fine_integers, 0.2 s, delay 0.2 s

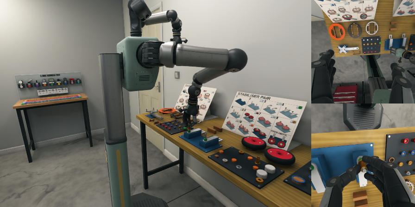R 354 -95 87, -4 14 -99, -15 98 15, 10, tips 0 -13 144, 23 7 145, 0 14 147, -23 8 145. L 431 225 528, 0 0 -100, 0 -100 0, 126, tips 0 76 145, 23 -74 147, 0 -74 147, -23 -74 147. Base. Camera -208 -980 495, 34 91 -24, 93 -36 -3
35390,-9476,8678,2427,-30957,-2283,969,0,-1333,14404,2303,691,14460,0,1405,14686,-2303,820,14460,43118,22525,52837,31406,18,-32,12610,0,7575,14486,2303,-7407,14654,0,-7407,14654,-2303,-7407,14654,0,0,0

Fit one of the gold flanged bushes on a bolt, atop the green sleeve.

35450,-9517,7886,2429,-30978,-2304,0,0,-737,14124,2303,742,14470,0,326,14282,-2303,807,14463,43101,22506,52843,31409,16,-16,12610,0,7575,14486,2303,-7407,14654,0,-7407,14654,-2303,-7407,14654,9,11,1
